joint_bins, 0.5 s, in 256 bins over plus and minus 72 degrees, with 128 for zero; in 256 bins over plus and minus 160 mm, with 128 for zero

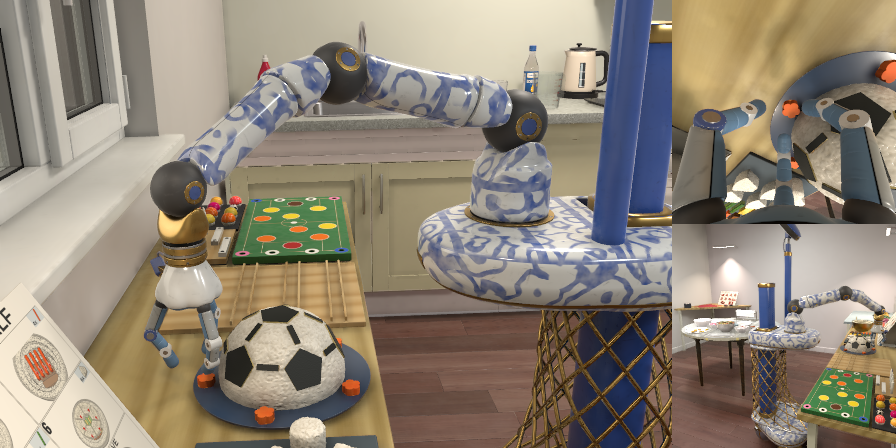R joints -11 68 36 61 -38 62 -142, 593 289 57, 0 1 -100, -99 -16 0, 48, tips 0 -32 147, 27 16 147, -28 16 147. Torso joints 576. Base. Camera 405 1156 536, -2 -95 -31, -100 3 -2

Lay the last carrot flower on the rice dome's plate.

130 114 132 127 134 143 126 87 128 128 128 128 128 128 128 128 128 128 128 128 128
